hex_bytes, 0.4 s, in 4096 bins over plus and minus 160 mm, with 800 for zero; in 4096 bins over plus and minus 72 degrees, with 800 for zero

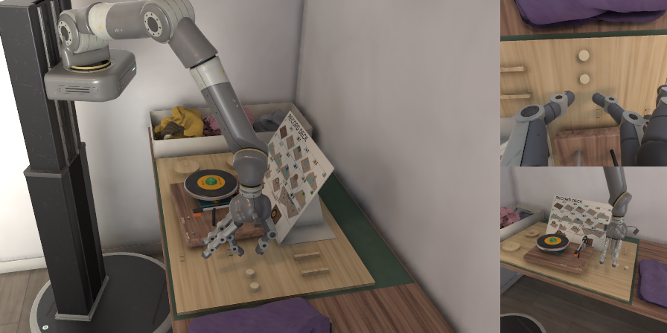R 28 864 1037, 2 100 -9, -99 1 -15, 31, tips 0 -29 176, 30 124 157, 0 26 178, -30 122 160. Base. Camera 959, 2 50 87, 100 -3 0

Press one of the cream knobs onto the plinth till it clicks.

8E482792C7ED77E91BCAD800800800800800800800800800800800800800800800
